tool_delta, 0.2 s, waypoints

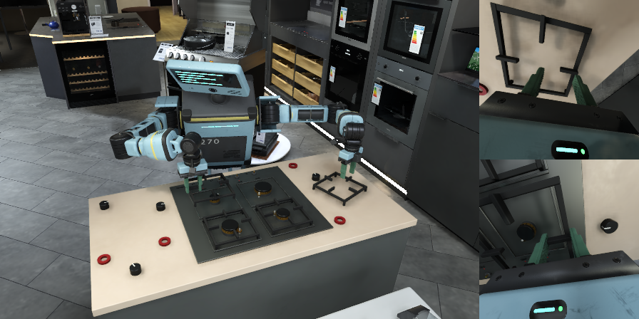R -190 844 1258, -2 100 0, -94 -2 -35, 40. L 482 867 1415, 0 100 -1, 77 1 64, 56. Base. Camera 1812, 0 49 87, 100 0 0

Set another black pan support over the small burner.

R497476511502501501486 L499523501500500498500 B500500500
